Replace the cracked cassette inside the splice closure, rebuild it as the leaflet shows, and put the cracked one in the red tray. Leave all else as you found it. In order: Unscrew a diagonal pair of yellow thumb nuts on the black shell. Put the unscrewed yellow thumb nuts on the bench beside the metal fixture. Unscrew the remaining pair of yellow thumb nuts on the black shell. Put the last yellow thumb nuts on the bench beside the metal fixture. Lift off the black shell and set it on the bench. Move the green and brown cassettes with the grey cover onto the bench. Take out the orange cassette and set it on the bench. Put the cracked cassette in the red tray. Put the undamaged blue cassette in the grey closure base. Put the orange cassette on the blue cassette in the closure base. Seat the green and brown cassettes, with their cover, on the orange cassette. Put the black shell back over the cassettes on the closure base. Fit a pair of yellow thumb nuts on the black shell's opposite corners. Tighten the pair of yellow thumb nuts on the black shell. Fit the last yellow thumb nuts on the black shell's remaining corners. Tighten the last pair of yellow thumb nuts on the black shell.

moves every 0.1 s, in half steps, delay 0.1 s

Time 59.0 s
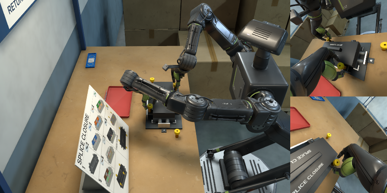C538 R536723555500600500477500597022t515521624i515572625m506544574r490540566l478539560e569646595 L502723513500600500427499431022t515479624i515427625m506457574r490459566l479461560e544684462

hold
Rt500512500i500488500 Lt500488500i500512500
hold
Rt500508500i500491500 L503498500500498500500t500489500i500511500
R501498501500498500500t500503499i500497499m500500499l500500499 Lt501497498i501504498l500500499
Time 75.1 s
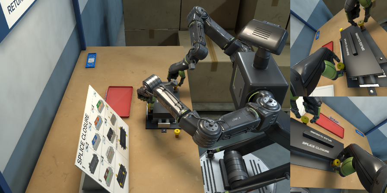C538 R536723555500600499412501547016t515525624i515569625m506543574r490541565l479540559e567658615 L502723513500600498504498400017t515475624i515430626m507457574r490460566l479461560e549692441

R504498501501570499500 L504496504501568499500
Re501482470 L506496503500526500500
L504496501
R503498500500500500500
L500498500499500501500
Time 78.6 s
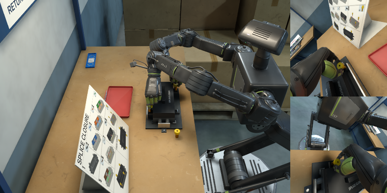C538 R537723555501600500579499439009t515530624i515563625m507545563r490543555l478542551e558693623 L502723513500600499512502599010t514471624i515437625m507455562r490458556l478458551e550666479

hold
hold
R503498500500506500500t501511497i502488497 L500498500501506499500t505488497i501511497r500499500
R501498499500518500500t500505499i500495499 L499496501500518497500t502495499i500504499
R501498499501554501500t500499500i500501500 L499496501500554497500t500501500i500499500r500501500
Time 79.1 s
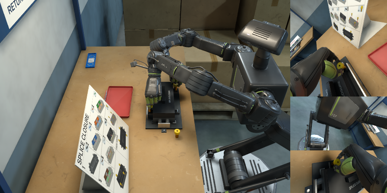C538 R537723555501600500577499436010t515529624i516564625m507545563r490543555l478542551e558693623 L502723513500600498516502599010t514471624i515437625m507455562r490458556l478458551e550665478

R501498499501590501500t500497500i500503500e549496570 L499498501501590499500t500503500i500498500r500501500
R501498499500608500500t500496500i500503500 L501498499501608499500t500504500i500497500
R501498499500610500500e563480567 L504498499500610497500e520488405
R501498499499604501500 L504498499499604499500
R501496499499600501500m500500501r500499501l500500501e553462540 L503498500500600500500i500499500m500501504r500500503l500502503
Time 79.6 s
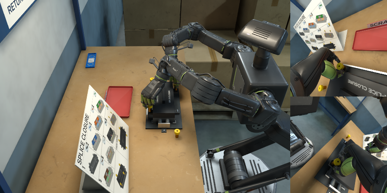C538 R536723555501600501491501400016t514525624i515567625m507545563r490543555l478542551e573689641 L502723513500600498590501544017t514476624i515433625m507455562r490458556l478458551e555661455

R501496499499594501500i500501500m500499506r500498504l500498504 L501498499501596499500i500499500m500502507r500501503l500501503
R500496497500590500500t501500500m500499507l500499503e526456508 L500498497501590499500t501500500i500499500m499501508r500501507l501502506e518530422
R500498497500590500500 L501498499501588499500i500499500m499502504l500500503
R501498499500590500500m500500504r500500502l501500502 L501500499501588499500m500501503l500500503
R503498500500588500500 L501500499501588499500m500500502r500500502l500500502
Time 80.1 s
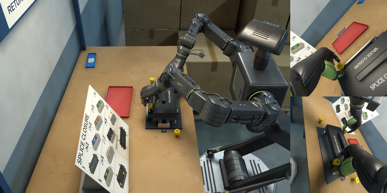C538 R536723555501600500419501441016t515525624i515569626m507543570r490541560l478541554e578678642 L502723514500600498592499460016t515476624i515431625m506458571r490460563l478460557e558671436

R501498499500588500500r500500502l501498503e474448452 L501498499501586499500m500499504r500500502
R501498499501588501500t500499500m499500502r500500502l501498503 L501498499501586499500m500499502r500500502e486564486
R501498499501588501500m499500502l500499504 L501498499501586499500m500499502l500500501e470584505
R501498499500592500500m500500502r500500502l500500502e465444415 L501500499499592499500e461596526
R503498500501598499500r500500502e468444404 L500500500499598499500l501501501
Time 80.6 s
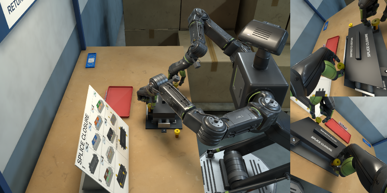C538 R536723555500600499402501521017t515524624i515569626m506543573r490541563l479539559e570664626 L502723514500600498532498405017t515476624i515431625m506457574r490460566l478460559e553690434

R503498500501604499500l500500501e471452398 L503502500500604497500e458540571
R504498501501604499500r500500502e483450400 L504496501501604499500
R504498501501570499500 L504498504501570499500
Rr500499501
Rr500499501 L501498501499504501500
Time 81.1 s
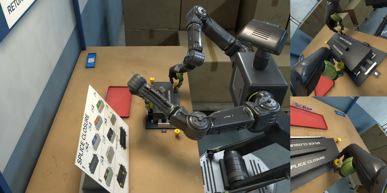C538 R536723555500600500438500579017t515524624i515569626m507543574r490541565l478539560e566654607 L502723514501600499464500407017t515476624i515431625m506457574r490460566l479461559e546695450

R503498500500500500500 L503496500
hold
Rt500504501i500495500 Lt500496500i500505500
R501498501500498500500t500510501 L501498501499498501500t500490500
R501498501500496500500t500507500i500494500 L504498501500496503500i500506500
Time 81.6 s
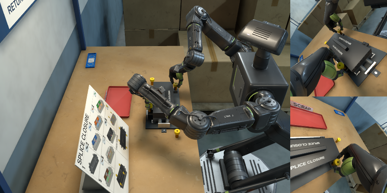C538 R536723555501600500438500578012t515528625i515565626m507543574r490540566l478539560e566654607 L502723514500600499464499407012t515472624i515434626m506457574r490460566l479461559e546695449

R501498501500490500500t500501500i500494500 L504496501501490501500t500501500i500506500
R503498503500480500500t500506498i500495499 L501498501500480500500t501497499i501504499
R503498503500448500500t501512497i502490497m500500498r500500498l501501498e515506542 L501498501500448500500t502491497i502509497m500500498r500500498l500500498
R503498500500412500500t501518495i503486495m500500497r500500497 L500498500499412501500t502486496i502512496m500500497r500500497
R503498500500400500500m500500497l501501497 L503496500500400503500t502488497i501509497m500500497l501500497
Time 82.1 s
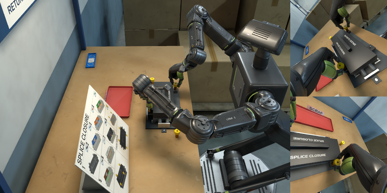C538 R536723555501600500412501548009t516529625i516563626m507543572r490540564l479539558e569656616 L502723514500600498503498400010t514471624i516436625m507456572r490460564l479461558e550695440

R501498501499402501500t500517495i502485495m500500497r500500497e535542593 L503496500503402503500t502488497i501511497m500500497r500500497e535474447
R501498501499406501500m500500497r500500497l500500498 L501496501503404503500t503487496i501513496m500500497r500500497l501499498
R501498501500408500500m500500497r500500497l500500498 L501496501501408501500t504486496m500500497l500500498
R501498501499408499500 L501496501503408500500i502513496m500500497r500500497l500500498
R501498501499410499500m500500497r500500497l500501498e527550552 L501496501501410501500m500500497l500500498
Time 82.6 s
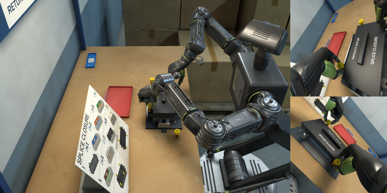C538 R536723555501600501407501462009t516530625i515563626m507544568r491540560l479540555e578670638 L502723513500600499580499439009t514471624i515437625m507456568r490460560l479461555e555687432

R501498501497412500500 L501496501501410501500m500500497r500499497l500499498
R500498500497412500500m500500497r500501497l500501498 L501496501501412501500
R500498500499412499500e482572513 L501496501500412500500m500500497l500499498
R501498499499410499500t499516495m500501498l500501498e462588496 L501496501500410500500m500499498r499499498
R501498501499404499500r499501499 L500496503500402500500
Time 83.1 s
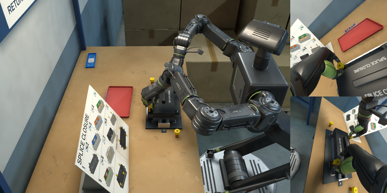C538 R536723555500600501466501406009t516530625i515563626m507544564r491541557l478541552e576687643 L502723513500600500598500518009t514471624i516437625m507456564r490459557l479459552e551679444

R503498500499398499500 L503496503499396499500e481458599
R501498499499392499500 L503498503499394499500t505486496m500500499r500498499l500499500e498432608
R503498500500388497500m500501499r500502499l500500499 L501496501499390501500e505436612
R503498500501388499500 L501496501500388500500e510454613
R501498499501400499500 L501496501500400500500e505482598
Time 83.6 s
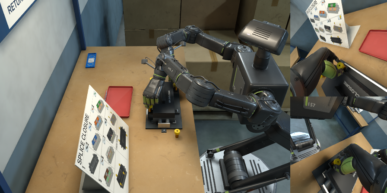C538 R536723555500600500560500420009t515531624i515564626m507545563r490543556l478542551e561693629 L502723513500600499538501593010t513471624i515437625m507455562r490457556l478458551e550666472

R501498499500440497500 L501496501500440500500
L501496501
hold
R503496497501500501500
L501498499500500500500
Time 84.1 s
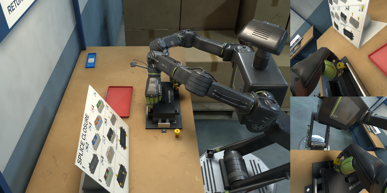C538 R536723555501600500579499439009t515531624i515564626m507545562r490543556l478542551e557694623 L502723513499600499512501599009t514470624i515436625m507455562r490457556l478458551e550666478

hold
hold
Lt506487497
Rt500512497i502487496 Lt505489498i501511497
R501498499500506500500t500505499i501495499 L500496500501506499500t502496499i501504499
R501498499500516500500t500499500i500501500 L500496500500514497500t499501500i500499500
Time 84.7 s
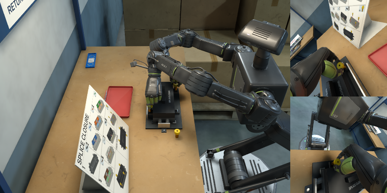C538 R536723555501600500579500439010t515530625i515564626m507545562r490543556l478542551e558694623 L502723513499600499513502599010t514471624i515436625m507455562r490457556l478458551e550666478

R501498499501550501500t500497500i500503500 L500496500500548497500t499503500i500497500
R501498499501588501500t500496500i499505500e547494569 L500498500500588497500t500504500i500497500
R503498500499606501500t501495500i500505500m500499505r500499502l500499501 L503498500500608500500i500498500
R503498500499610501500t501497500m500498507r500498506l501498505 L504498499500610500500e522486406
R501498499500606500500i500500499m499498507r500498504l501498504 L504496499499604499500i500499500m500501504r500501502l500501501
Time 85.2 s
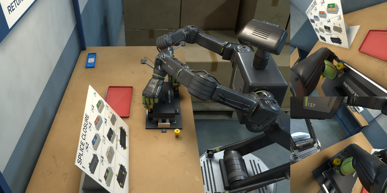C538 R536723555500600501523501403018t515525625i515570626m507545565r490543557l478541551e570692638 L502723513500600499572501569016t514475624i515432626m507455562r490457556l478458551e553662460

R500498497500600500500i500499500m499500506r500498507l501498504e550464541 L501498499499598499500t501500500i500499500m500502507r500502506l500500503
R500498497499596501500i500499500m500500502l500499505 L501498499501594499500m500501509r500501504l500501504
R501496499499592501500m500500502r500499505e530454512 L500498497501592499500m500500503r500503504l501503504
R503498500499588501500m500500502r500500502 L500500497501588499500m500500502r500502504l501502505
R501498499500588500500 L501500499501588499500m499500502e514538443
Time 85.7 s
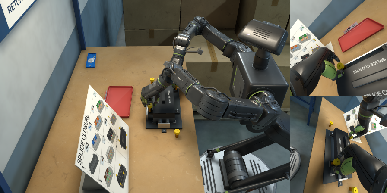C538 R536723555501600501444501417018t515524625i515570626m506543571r490540565l478539559e578683644 L502723514500600498600500494016t515475624i515431626m507457570r490459561l478460555e557667442

R501498499500588500500m500500502 L501500499501588499500
R501496499500588500500 L500498497500586500500m500500502r500500502l500500501
R501498499500588500500 L500498497500584500500m500500502l500500501
R501498499501588501500e461446428 L500498500501586499500m500499502e475576500
R501498499501592501500e465438413 L501500501500592497500r500499501e461594523
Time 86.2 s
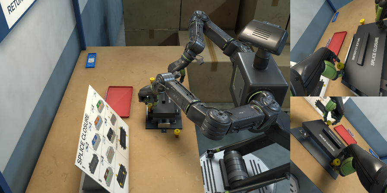C538 R536723555501600500400501493017t515524625i515570626m506543574r490540566l478539559e571669631 L502723514499600498558499418016t515475624i515431626m506457573r490461565l478461559e556683432

R503498500500598500500e468440404 L503502500500598497500
R503500500501604499500e474446398 L503500500499604499500
R504498501501606499500e488440393 L503496503500606500500
R504498501501574499500e499454424 L504498501500574500500
R503496500501530499500 L504498501500530500500
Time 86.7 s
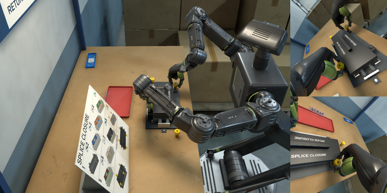C538 R536723555500600500433500574017t515524625i515570626m506543574r490540566l478539559e567654607 L502723514500600499470499405017t515475624i515431626m506457574r490460566l478461560e546692448

R504498501500506500500
L501498501
R501498501500500500500
Rt500505500i500496500 Lt500497500i500505500
R501500499501498499500t500506500i500494500 Lt500490500i500506500
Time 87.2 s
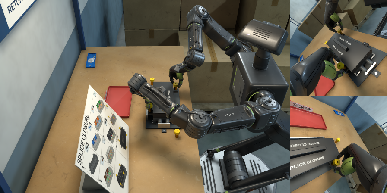C538 R536723555500600500438500579017t515524625i515570626m506543574r490540566l478539559e567653606 L502723514500600499464499407016t515475624i515431626m506457574r490460566l478461560e546692449

R501498499500496497500t500506500i500494500 L500498500500496500500t500496500i500506499
R501498501499490499500t500500499i500494500 L501496501500490500500t500501500i500506500
R500498503499482501500t500503499i500496499 L501498501501482501500t501496498i501507498r500500499
R501498501500452500500t501509497i501492497m500500499r500500499l501501499 L501498501500452503500t501489497i502511497m500500497r500500497l501500498
R501498499500416500500t501516496i502488496m500500497r500500497l501501497 L501498499499416501500t501484496i502514495
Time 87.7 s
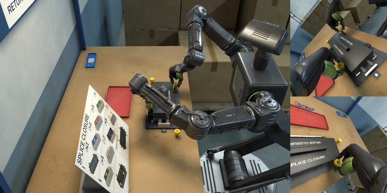C538 R536723555501600500429501571011t515527625i515564626m506543574r490540566l478539559e568655611 L502723514500600499476499403011t515473624i515437626m506456574r490460566l478461560e548693444

R503498500499400501500t500517496i502487496e531532594 L501496499501400501500t502485496m500500497r500500497l501500497
R501498501497402500500m500500497r500500497l501500497 L503496500501400501500m500500497r500500497
R501498501500406500500t500515496m500500497r500500497l500500498 L501496501501404501500m500500497r500500497l501500497
R501498501500408500500i502486496m500500497l500500498e535554582 L501496501501408501500m500500497r500500497
R501498501499408499500m500500497r500500497l500500498 L501496501501408501500m500500497r500500497l500500498
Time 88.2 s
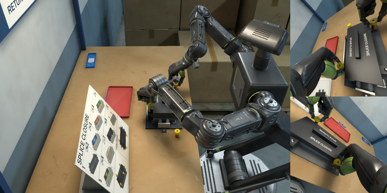C538 R536723555501600501401501489009t516530624i515563625m507543570r490540561l479540555e576666634 L502723514500600498561499420010t513472624i515438625m506456569r490460561l479461555e556686431

R501498501499410499500 L501496501501410501500t504486496m500500497l500500498
R501498501497412500500t499514496m500500497r500501497l500501498 L501496501501412501500m500500497r500499497l500500498
R500498500497412500500 L501496501501412501500
R500498500499412499500m500500497l500501498e486560511 L501496501500412500500m500500497l500499499
R500498500499412499500r499501499 L501496501500410500500
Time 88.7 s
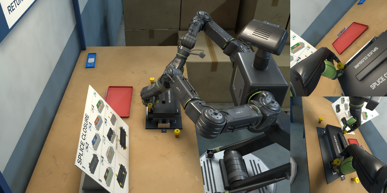C538 R536723555501600501442501419009t516530624i515563625m507543565r490541558l478541552e579681644 L502723513500600499600500491010t514471624i515437625m507456565r491459557l479461552e553677441

R501498501499406499500 L501496501500404500500m500499498r499499499l500499499
R503498500499400499500m500501499r500501499l500501499 L501496501500400500500
R501498499499396496500 L503498503499398499500e488462601
R501498499500392497500 L503498503499392499500t505485496r500498499l500499499e501444610
R503498500499390499500t498513496m500501499r499501499 L501496501500390500500e508450614
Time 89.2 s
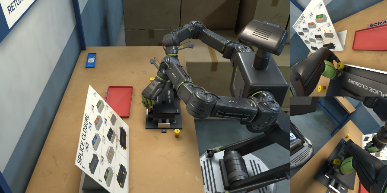C538 R536723555500600500529500404009t516530624i515564626m507544563r490542556l478542551e566690634 L502723513500600499567501574010t513471624i515437625m507455562r490458556l478459551e549668465

R501498499500394497500 L501496501500394500500e507476605
R503496497500430497500 L501494501500430500500
R503494497501474499500 L503492500500474500500
R504494499
hold
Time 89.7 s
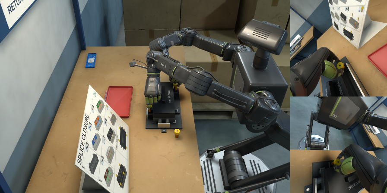C538 R536723555501600500579499439010t514530624i515564626m507545562r489542556l478542551e558691623 L501722513499600499511501599010t516471624i515437625m507455562r490457556l478459551e550666479

hold
hold
hold
Lt501486496
hold
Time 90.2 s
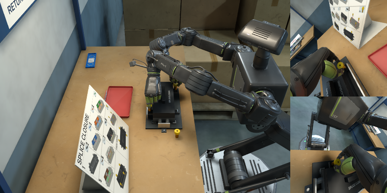C538 R536722555501600500579499439010t514530624i515564626m507545562r489542556l478542551e558691623 L502722513500600499511501599010t516471624i515437625m507455562r490457556l478459551e550666479

R503496497 L504498499
hold
Rt502514496r500501500
R503498497
hold
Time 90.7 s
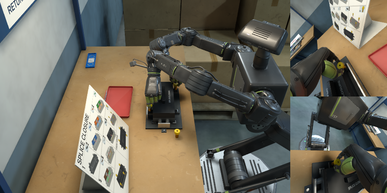C538 R536722555501600500579499439010t514530624i515564626m507545562r490543556l478542551e558691623 L502722513500600499511501599010t516471624i515437625m507455562r490457556l478459551e550665479

R501496499 L503496497
R501484499500496500500 L501484499500498500500
R501468499 L501468499e510482513
R502466510500514500500 L501464487500514500500e520464494
R503470525501536501500 L503470472500536500500e521462459
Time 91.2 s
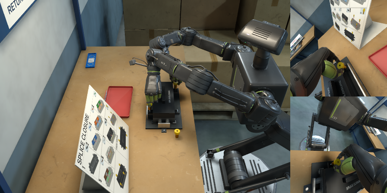C538 R536718555501600500579499439010t515530624i515564626m507545562r490543556l478542551e558689623 L502718513500600499512501599010t516471624i515437625m507455562r490457556l478459551e552661479

R503486545501562501500 L504486450500562500500e522468415
R501502559500582500500 L504502436499584499500e526478380
R499512566500594500500 L505510429500594497500e528500357
R501516568500596500500 L505514429501596499500
R502528564500592500500 L504528431500594500500
